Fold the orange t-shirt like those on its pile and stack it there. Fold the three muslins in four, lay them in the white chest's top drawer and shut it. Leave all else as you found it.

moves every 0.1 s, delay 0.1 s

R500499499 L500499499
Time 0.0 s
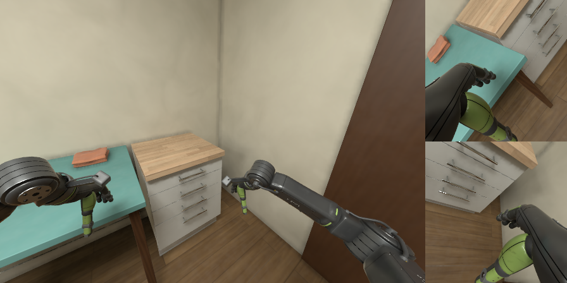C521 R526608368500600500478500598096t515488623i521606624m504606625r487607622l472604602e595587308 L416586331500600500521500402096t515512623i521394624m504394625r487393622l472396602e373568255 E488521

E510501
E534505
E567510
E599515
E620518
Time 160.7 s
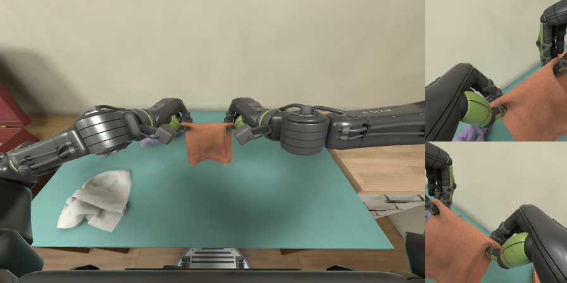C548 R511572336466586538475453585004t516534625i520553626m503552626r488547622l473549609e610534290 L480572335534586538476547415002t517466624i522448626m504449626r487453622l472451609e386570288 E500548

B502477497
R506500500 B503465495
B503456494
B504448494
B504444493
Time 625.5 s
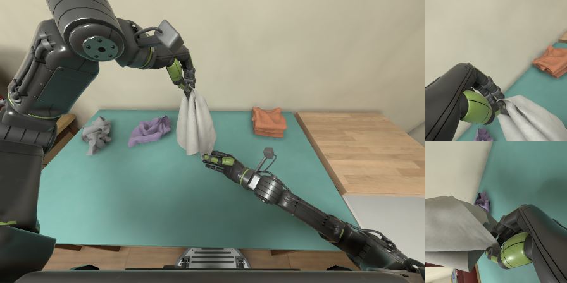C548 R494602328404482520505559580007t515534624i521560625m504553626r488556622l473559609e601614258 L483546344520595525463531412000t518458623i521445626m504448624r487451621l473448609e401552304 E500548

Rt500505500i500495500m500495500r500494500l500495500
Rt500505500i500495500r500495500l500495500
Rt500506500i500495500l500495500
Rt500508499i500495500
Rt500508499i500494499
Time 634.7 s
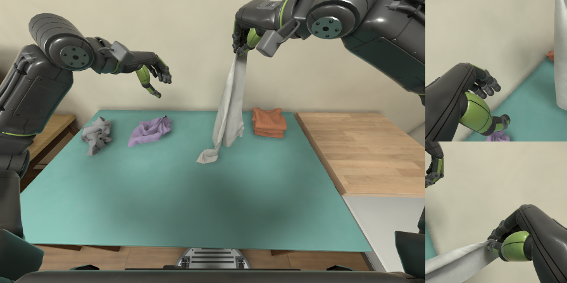C548 R517528362489578562436447556000t516543625i520554626m504546625r488547622l473549609e606534295 L459554358524593528462535414043t515483625i521424626m504424625r488423622l472422609e387562291 E500548

R491477498506495486500 L484503495503502497500
R491479497506496486500 L486503495503502496500
R490482497506496486500 L488504495503503496500
R489483498505496486500 L489506494503503496500
R489484498504496485500 L489509493504503495500
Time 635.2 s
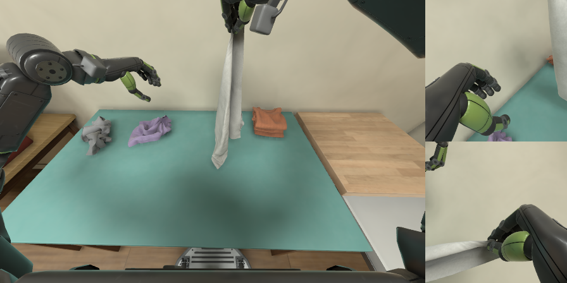C548 R512516361505571570419461544000t516543625i520554626m504546625r488547622l473549609e597522297 L451556356532589532461543419043t515483625i521424626m504424625r488423622l472422609e379565280 E500548

R489485497504495485500 L489512492504503495500
R489486497504495485500 L491515491503503495500e486501471
R489487497504495484500 L492518491503504494500
R489489496503495483500 L493521491504504494500
R489491496502496484500 L494520491503504495500
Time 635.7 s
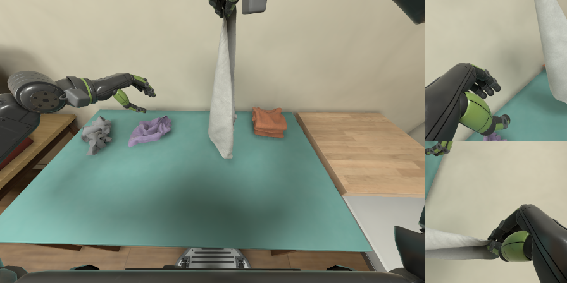C548 R506509361518562576407485534000t517543625i520554626m504546625r488547622l473549609e587513298 L446564353543583536461553424043t515483625i521424626m504424625r488423622l472422609e372567265 E500548

R492492497501498488500 L496515493502503496500
R496495498500499493500 L498509496502502497500
R500498499500499497500
R502499499
hold
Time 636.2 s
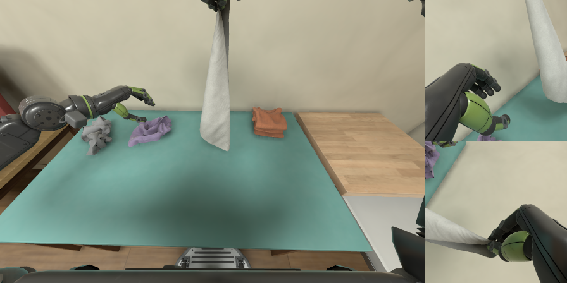C548 R503507360525558578405500531000t517543625i520554626m504546625r488547622l473549609e580508298 L445570351549579537461558428043t515483625i521424626m504424625r488423622l472422609e369566256 E500548

hold
L501499498
hold
B497500500
B486500500
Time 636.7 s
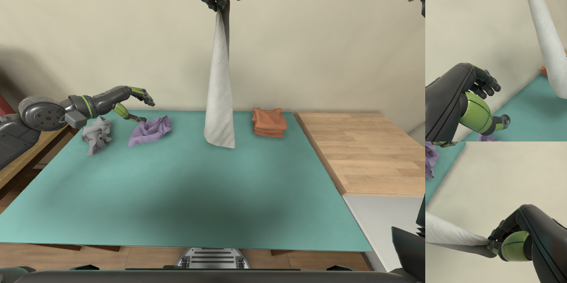C548 R502507360525558578405500531000t517543625i520554626m504546625r488547622l473549609e579508298 L445570350549579537461557428043t515483625i521424626m504424625r488423622l472422609e369566256 E500548

B472500500
B459500500
B449500500
B443500500
B443500500
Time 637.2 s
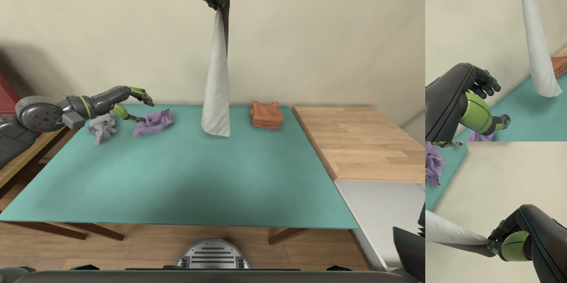C548 R502506359525557578405500531000t517543625i520554626m504546625r488547622l473549609e580507300 L445570349549579537461557428043t515483625i521424626m504424625r488423622l472422609e369565257 E500548

B446500500
B453500500
B464499500
B478499500
B491500500
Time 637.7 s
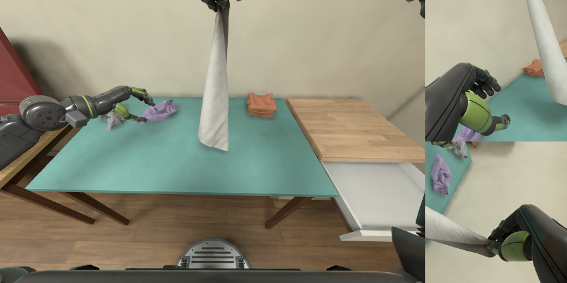C548 R502506361525557578405500531000t517543625i520554626m504546625r488547622l473549609e579508301 L445570351549579537461558428043t515483625i521424626m504424625r488423622l472422609e369567259 E500548

hold
hold
hold
hold
hold
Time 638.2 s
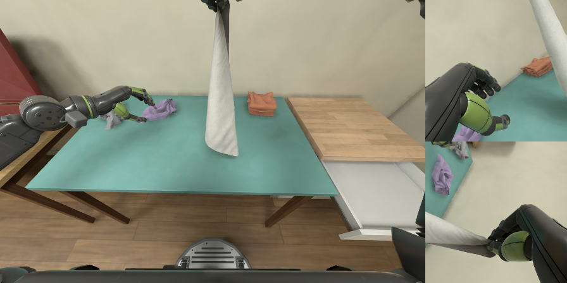C548 R502507360525558577405500531000t517543625i520554626m504546625r488547622l473549609e579508297 L445571350549579536461557428043t515483625i521424626m504424625r488423622l472422609e369566255 E500548

hold
hold
hold
hold
hold
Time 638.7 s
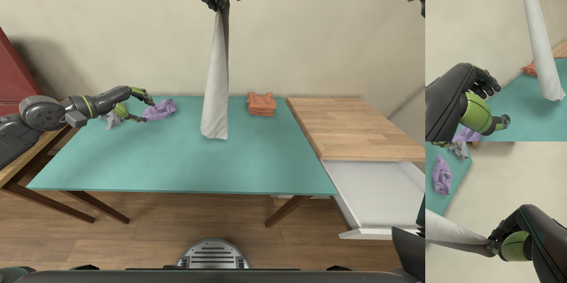C548 R502507360525558578405500531000t517543625i520554626m504546625r488547622l473549609e579508298 L445571350549579537461557428043t515483625i521424626m504424625r488423622l472422609e369566256 E500548

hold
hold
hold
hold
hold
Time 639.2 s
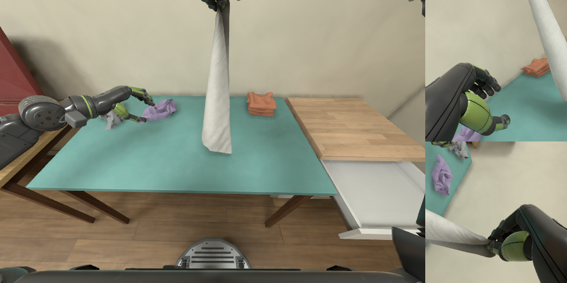C548 R502506360525558578405500531000t517543625i520554626m504546625r488547622l473549609e579508298 L445570350549579537461557428043t515483625i521424626m504424625r488423622l472422609e369566256 E500548

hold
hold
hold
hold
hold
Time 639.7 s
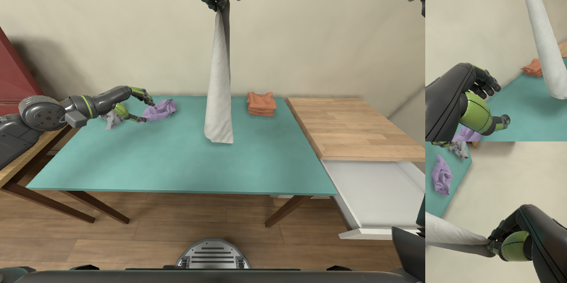C548 R502507360525558578405500531000t517543625i520554626m504546625r488547622l473549609e579508298 L445570350549579537461557428043t515483625i521424626m504424625r488423622l472422609e369566256 E500548

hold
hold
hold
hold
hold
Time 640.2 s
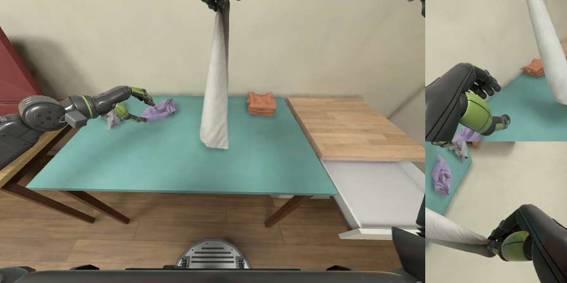C548 R502507360525558578405500531000t517543625i520554626m504546625r488547622l473549609e579508298 L445570350549579537461557428043t515483625i521424626m504424625r488423622l472422609e369566256 E500548

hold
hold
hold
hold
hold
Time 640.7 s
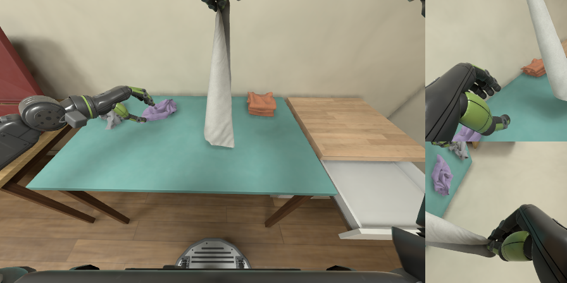C548 R502507360525558578405500531000t517543625i520554626m504546625r488547622l473549609e579508298 L445570350549579537461557428043t515483625i521424626m504424625r488423622l472422609e369566256 E500548

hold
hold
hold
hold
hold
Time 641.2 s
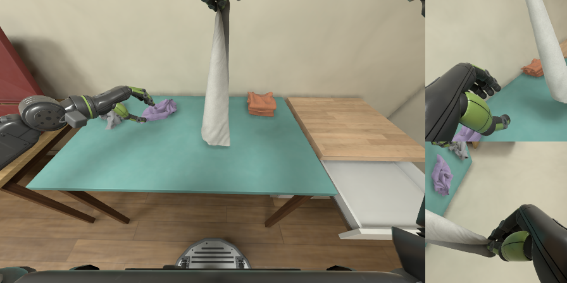C548 R502507360525558578405500531000t517543625i520554626m504546625r488547622l473549609e579508298 L445570350549579537461557428043t515483625i521424626m504424625r488423622l472422609e369566256 E500548

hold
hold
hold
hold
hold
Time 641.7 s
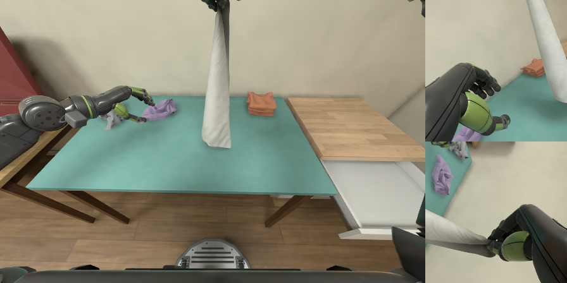C548 R502507360525558578405500531000t517543625i520554626m504546625r488547622l473549609e579508298 L445570350549579537461557428043t515483625i521424626m504424625r488423622l472422609e369566256 E500548

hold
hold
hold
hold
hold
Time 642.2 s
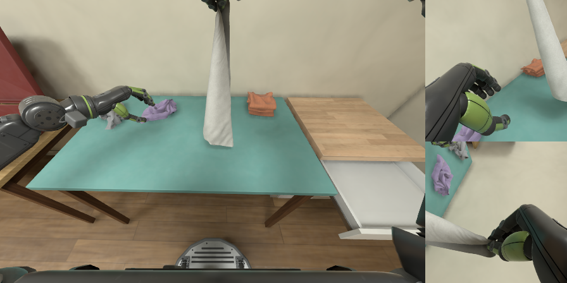C548 R502507360525558578405500531000t517543625i520554626m504546625r488547622l473549609e579508298 L445570350549579537461557428043t515483625i521424626m504424625r488423622l472422609e369566256 E500548

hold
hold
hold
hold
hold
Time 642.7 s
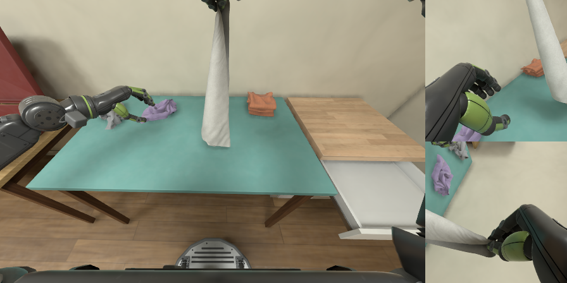C548 R502507360525558578405500531000t517543625i520554626m504546625r488547622l473549609e579508298 L445570350549579537461557428043t515483625i521424626m504424625r488423622l472422609e369566256 E500548

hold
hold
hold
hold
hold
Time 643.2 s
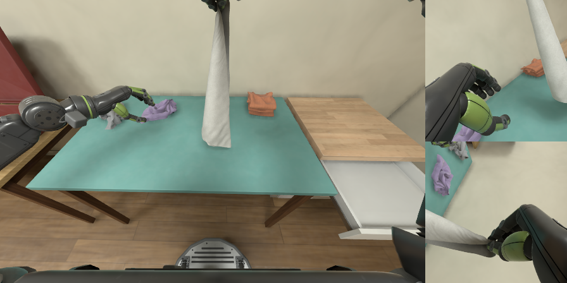C548 R502507360525558578405500531000t517543625i520554626m504546625r488547622l473549609e579508298 L445570350549579537461557428043t515483625i521424626m504424625r488423622l472422609e369566256 E500548

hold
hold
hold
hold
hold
R502499497501497500500
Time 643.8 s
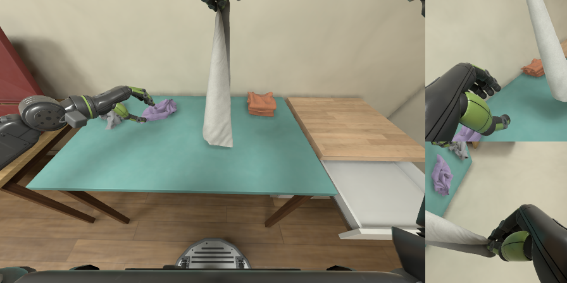C548 R502507360525558578405500531000t517543625i520554626m504546625r488547622l473549609e579508298 L445570350549579537461557428043t515483625i521424626m504424625r488423622l472422609e369566256 E500548

R502498496501494500500
R502498495502490500500
R502499494503488500500
R502499493502487500500
R502498493502487500500
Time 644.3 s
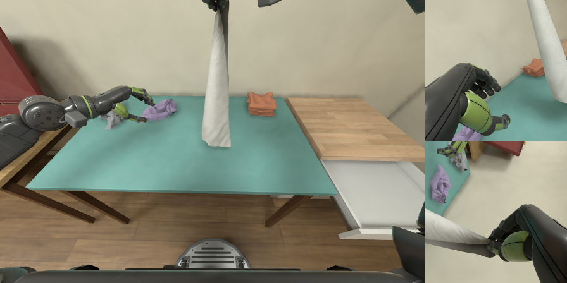C548 R502506359513555583401500515000t517543625i520554626m504546625r488547622l473549609e584511298 L445570350549579537461557428043t515483625i521424626m504424625r488423622l472422609e369566256 E500548

R502499494502487500500
R502499494502487500500
R502499494503487500500
R502499494503488500500
R502499495502488500500
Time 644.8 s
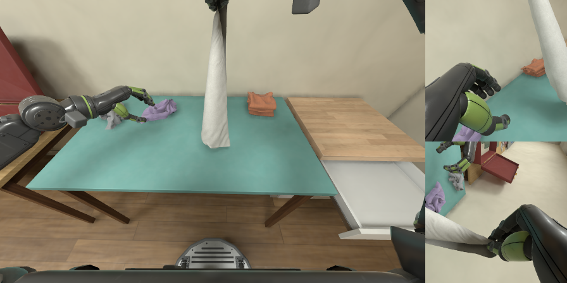C548 R502506356492551586400500490000t517543625i520554626m504546625r488547622l473549609e590518299 L445570350549579537461557428043t515483625i521424626m504424625r488423622l472422609e369566256 E500548

R501499495502487501500
R501499495502487501500
R502499495502487501500
R502499494502487501500e504510502
R501499494502487501500
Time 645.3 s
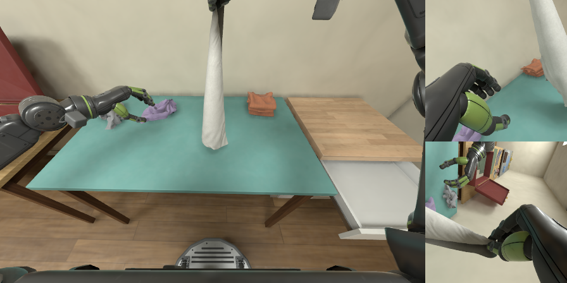C548 R501506353470547583406500466000t517543625i520554626m504546625r488547622l473549609e593525301 L445570350549579537461557428043t515483625i521424626m504424625r488423622l472422609e369566256 E500548

R501498495502487501500
R501499495502487501500
R501500495502488501500
R501500495501487501500
R501499495501487501500
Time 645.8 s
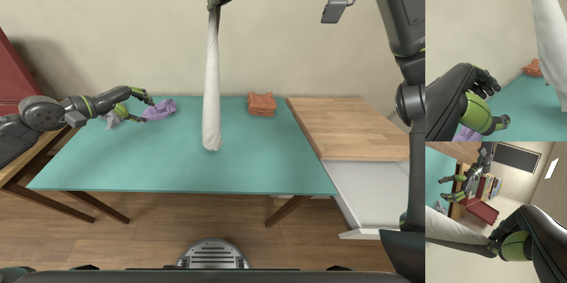C548 R500506351450543575417500445000t517543625i520554626m504546625r488547622l473549609e593531303 L445570350549579537461557428043t515483625i521424626m504424625r488423622l472422609e369566256 E500548

R500499496502487502500
R500499496502487502500
R501499495502488501500
R500499495502488501500
R500500495501487502500
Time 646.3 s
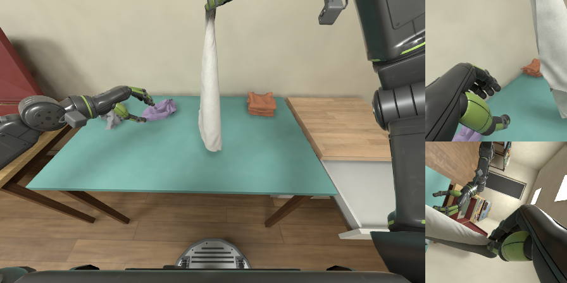C548 R499505348432540562433500426000t517543625i520554626m504546625r488547622l473549609e589536307 L445570350549579537461557428043t515483625i521424626m504424625r488423622l472422609e369566256 E500548

R500500496501487502500
R500499496501487502500e489503505
R499499495501487502500e488502505
R499499495501487502500e487501505
R499500495501488502500
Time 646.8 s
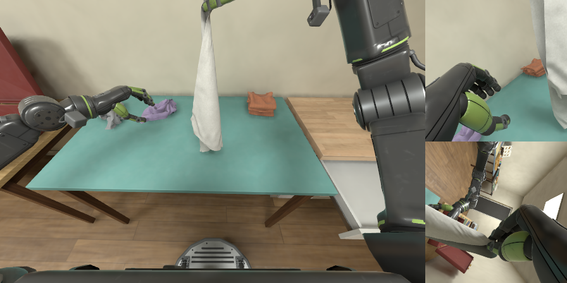C548 R497505346417536543453500412000t517543625i520553626m504546625r488547622l473549609e583539310 L445570350549579537461557428043t515483625i521424626m504424625r488423622l472422609e369566256 E500548

R499500495501488502500
R499499496501487502500
R499499496501488502500
R499499496501490502500
R499499497500493501500
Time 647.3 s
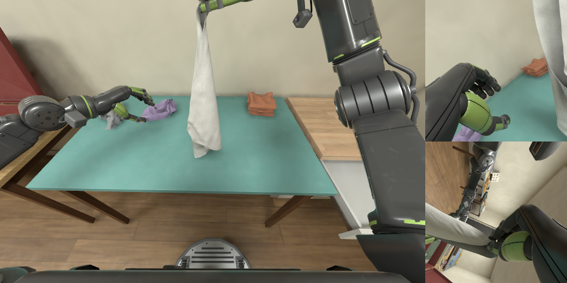C548 R496506343408532524475500403000t517543625i520553626m504546625r488547622l473549609e575539313 L445570350549579537461557428043t515483625i521424626m504424625r488423622l472422609e369566256 E500548

hold
R501499498
hold
hold
hold
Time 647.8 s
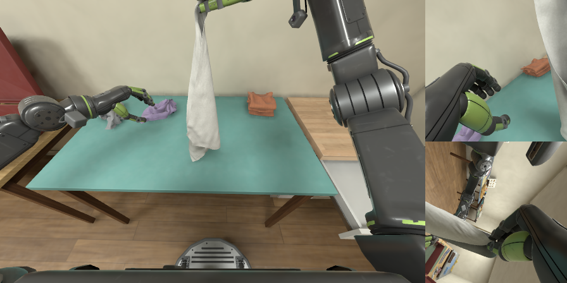C548 R496505343407531520479500402000t517543625i520553626m504546625r488547622l473549609e572538313 L445570350549579537461557428043t515483625i521424626m504424625r488423622l472422609e369566256 E500548

hold
R502499499
hold
hold
R502499498
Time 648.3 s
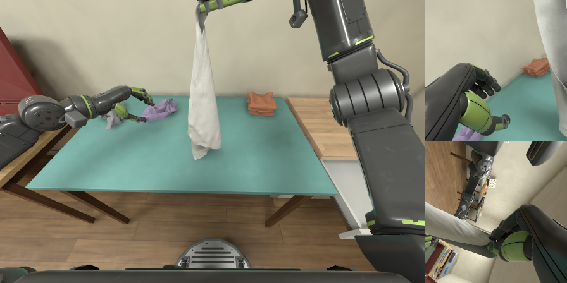C548 R496506343407531520479500402000t517543625i520553626m504546625r488547622l473549609e572538313 L445570350549579537461557428043t515483625i521424626m504424625r488423622l472422609e369566256 E500548

hold
hold
hold
hold
hold
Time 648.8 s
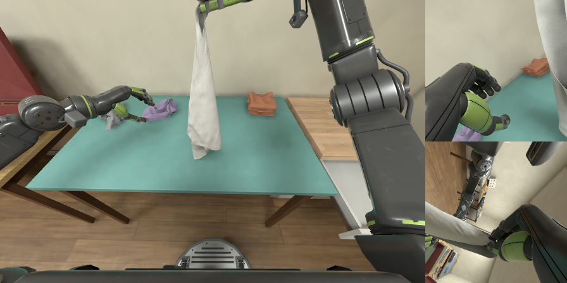C548 R496506343407531520479500402000t517543625i520553626m504546625r488547622l473549609e572538313 L445570350549579537461557428043t515483625i521424626m504424625r488423622l472422609e369566256 E500548

hold
hold
hold
hold
hold
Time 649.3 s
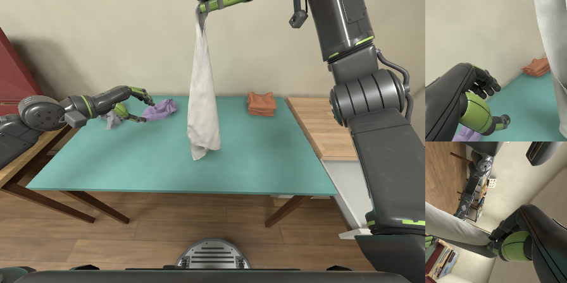C548 R496506343407531520479500402000t517543625i520553626m504546625r488547622l473549609e572538313 L445570350549579537461557428043t515483625i521424626m504424625r488423622l472422609e369566256 E500548

hold
hold
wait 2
L503500499497501498500t500494500i500506500m500505500r500505500l500506500
L505501499493503496500
L507502500490504493500t500494500i500506500r500505500
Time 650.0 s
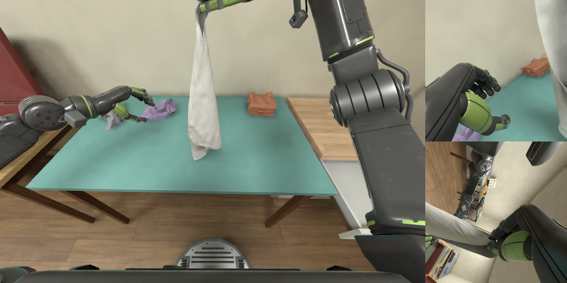C548 R496506343407531520479500402000t517543625i520553626m504546625r488547622l473549609e572538313 L445571350550579535462556427042t515482625i521425626m504425625r488424622l472423609e369567256 E500548

L509503500488504492500t500495500i500504500m500505500r500505500l500504500
L510504499487505491500t500496499i500503499m500501500
L510504498487505491500t500498500i500502500m500503500
L510505498487505491500t500494499i500504499m500501500
L511505498487506490500t500501500i500499500m500499500
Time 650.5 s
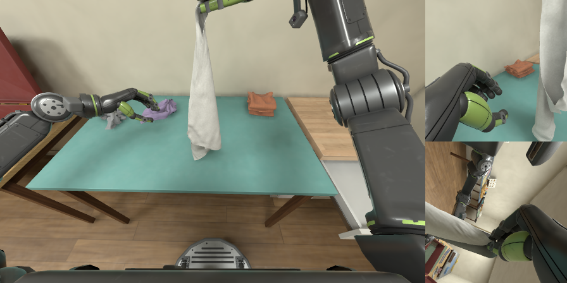C548 R496506343407531520479500402000t517543625i520553626m504546625r488547622l473549609e572538313 L450573349564576512462545419027t515474624i521433625m504431625r488432622l472430609e372572263 E500548

L511506498487506490500t500501500i500499500m500501500
L512506497486505491500
L512506496486505491500
L512506495487505491500
L512507495487505491500
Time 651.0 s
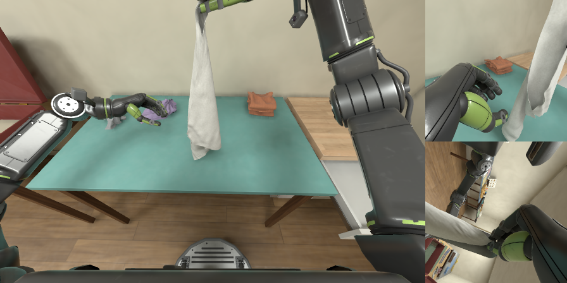C548 R496506343407531520479500402000t517543625i520553626m504546625r488547622l473549609e572538313 L456576347577562486460530413026t515474624i521432625m504432625r488432622l472430609e377578269 E500548

L512506495487505491500
L513506495487505491500
L513505495487505491500
L512505496487505491500
L512505495487505491500
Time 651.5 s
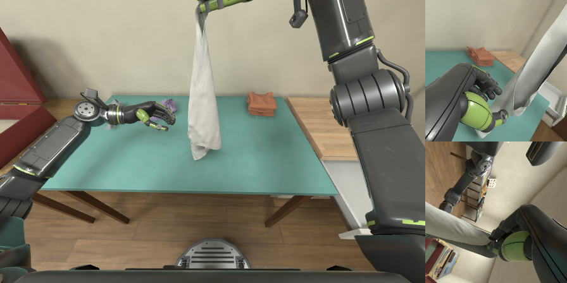C548 R496506343407531520479500402000t517543625i520553626m504546625r488547622l473549609e572538313 L463579344584541464455515412026t515474624i521432625m504433625r488432622l472430609e382585273 E500548

L513505495486505491500
L513505495487505492500
L510503496490504493500e508506506
L507501497493503495500
L504500498
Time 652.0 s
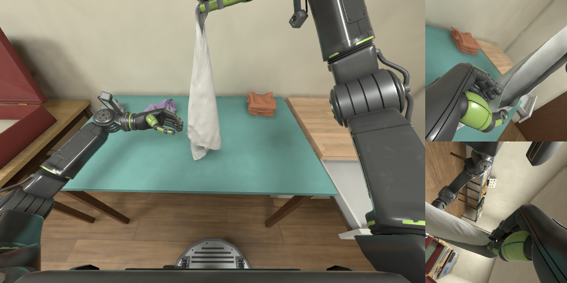C548 R496506343407531520479500402000t517543625i520553626m504546625r488547622l473549609e572538313 L469581342584517449448502415026t515474624i521432625m504433625r488432622l472430609e387590276 E500548

hold
hold
hold
L503499497
L506499495
L509500494
